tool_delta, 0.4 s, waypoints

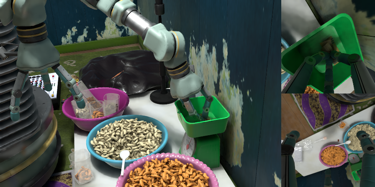R -242 349 677, 0 100 0, 71 0 70, 142, tips 0 -82 147, 71 41 147, -71 41 147. L 131 521 840, 34 94 -4, 93 -33 19, 1, tips 0 15 146, 4 -2 147, -7 0 148. Camera 777, -4 46 89, 100 8 0

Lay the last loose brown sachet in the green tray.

R500500500500500500500 L500500500500500500519t500505500i513492499m490491498
